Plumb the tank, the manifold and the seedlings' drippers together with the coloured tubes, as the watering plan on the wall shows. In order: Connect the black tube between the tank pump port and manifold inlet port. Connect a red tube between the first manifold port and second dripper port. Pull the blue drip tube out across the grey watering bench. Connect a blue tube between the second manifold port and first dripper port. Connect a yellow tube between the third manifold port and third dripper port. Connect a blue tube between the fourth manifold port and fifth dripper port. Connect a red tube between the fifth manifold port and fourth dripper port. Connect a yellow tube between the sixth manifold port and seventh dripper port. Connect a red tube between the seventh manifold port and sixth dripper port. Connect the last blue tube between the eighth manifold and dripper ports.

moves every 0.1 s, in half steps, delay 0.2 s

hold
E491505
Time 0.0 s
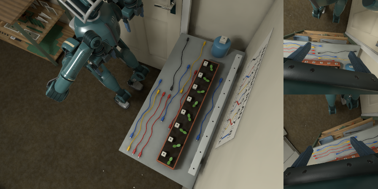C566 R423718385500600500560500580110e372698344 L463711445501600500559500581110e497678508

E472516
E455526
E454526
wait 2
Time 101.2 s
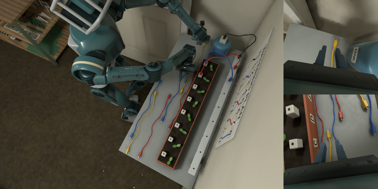C566 R527793390484586452410507544027e484716371 L566793468522587545590500456026e504711488

hold
hold
hold
L502500499
hold
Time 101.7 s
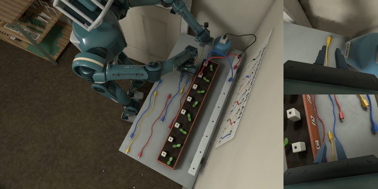C566 R527793388482586453412507547027e484716371 L570793464524587544588500452026e509711487

hold
R496506489500500500480
R490514474
R481524458499500498500
R476532445499498496500
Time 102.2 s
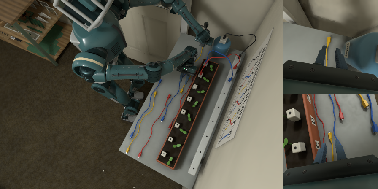C566 R527793388482586453412507547021e484717370 L570793464524587544588500452026e509711487

R477536442
R480536450499500498500
R487536467
R493534481
R499524492e500508506
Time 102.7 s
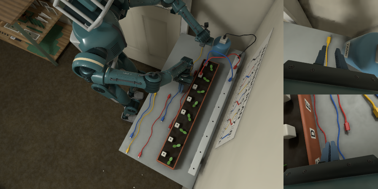C566 R521802374484586452412509547003e482718356 L570793464524587544588500452026e509711487

R501516497
R498508501
R494502502
R491500506
R488500507
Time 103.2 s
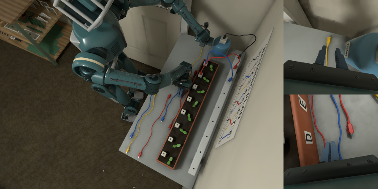C566 R520808372484586452412510547003e481721356 L570793464524587544588500452026e509711487

R486500508
R486498508
R490500506
R493498503
R496492501
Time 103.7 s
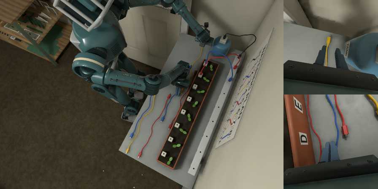C566 R517808373484586452412510547003e481721355 L570793464524587544588500452026e509711487

R503480501500500500523
R513466512
R523456525
R536454546
R543456560
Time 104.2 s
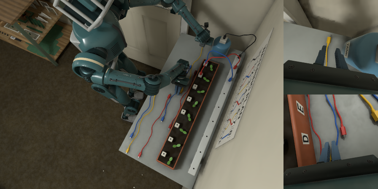C566 R517803375484586452412510547012e482718355 L570793464524587544588500452026e509711487

R538466556
R526476539
R514488518
hold
R500502500
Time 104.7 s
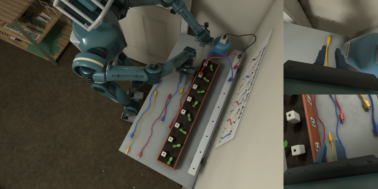C566 R527793388484586452412510547026e484717370 L570793464524587544588500452026e509711487

hold
R500500500
hold
R499504498 L501504504
R500512494 L501512508
R497524486 L503526514
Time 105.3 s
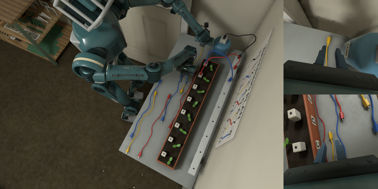C566 R527793388484586452412510547026e484717370 L570793464524587544588500452026e509711487

R494536479e499512492 L504538522
R493542477 L506544526
R494542479 L506544526500498500500
R494538479 L506538521
R494532481 L507532517
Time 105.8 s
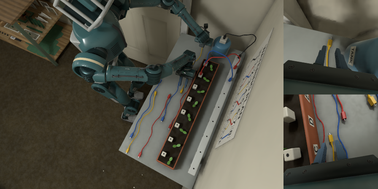C566 R526800384484586452412510547026e483720368 L571801469524587544588500453026e508716487

R495522487 L507524512
R497516493 L503516507
R499510496 L501508504
L501504502
hold
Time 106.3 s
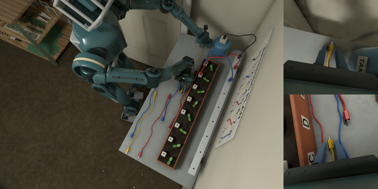C566 R525808380484586452412510547026e482724366 L572809473523587544588500453026e507722486

hold
R499504498500500500474 L501502502500500500473
hold
hold
R503504497
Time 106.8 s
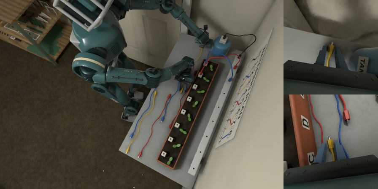C566 R524808380484586452412509547021e482724366 L572809473523587544588500453020e507722486

hold
hold
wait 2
R504492505505500496500 L497492493496500501500
R507478512510500494500 L494478485489500504500
R509458527518500491500 L488456475480500510500
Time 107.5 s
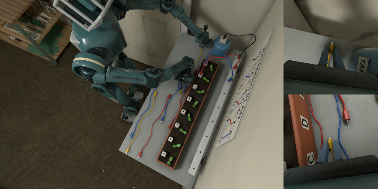C566 R525808381485587453412510547015e482724365 L572809473523587543588500453014e507722487

R508444536525500486500e503450454 L481442464475500512500e504454537
R508440531526502483500e499446444 L475442454472496511500e499454535
R506444519526504483500 L471450445471490507500
R503456501521506483500 L470464437474484500500
R499464486517508484500 L468474431475478493500
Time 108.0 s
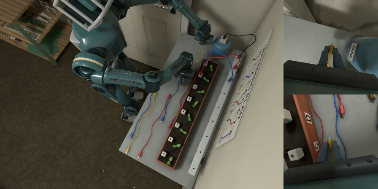C566 R527795387496595470414511550015e482714355 L567796464515596525590498455014e508713494

R496470478516510485500 L468480426477474490500
R495470476516510485500 L468480425477474490500e500488504
R495470476516510485500 L466482425477474490500e503486497
R495470476516512485500 L467480427478474489500
R495470476516512485500 L468480426478474489500
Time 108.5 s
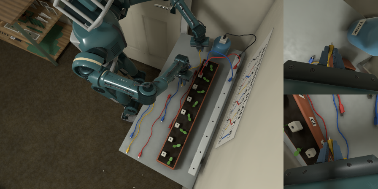C566 R526784382511599488421516560015e475706335 L557788442520598504596481482014e508708498

R494470474515510483500e467482449 L468480425477474490500
R497470475515510483500 L468480425477474490500
R497470475516510485500 L468480426478474487500
R497470475516510485500 L469480428478474487500
R496468474515510483500 L468480426477474490500
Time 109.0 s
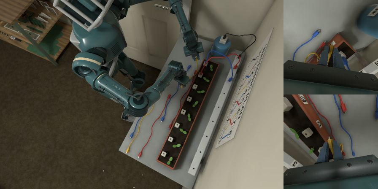C566 R524776376525597500431518570015e465702320 L548782422531594490595470511014e508707495

R494468474516510485500 L468478426477474490500
R495468476516510485500 L469478428478474489500
R497468475516512485500 L469478428478474487500
R496468474515512483500 L469480428478474487500e501504450
R496468474515510483500e450496466 L469478428476474488500
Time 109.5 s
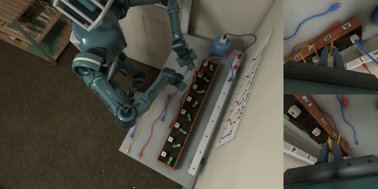C566 R523768370539592510440517578015e455701310 L540777404543588480586466538014e509708488

R497470475516510485500 L470476430477474490500
R504472477514510486500 L471480434477474490500
R517476478513510484500 L480486444478476489500
R545484484515510483500 L494488459478478489500
R572492491515510483500 L507494475477480490500
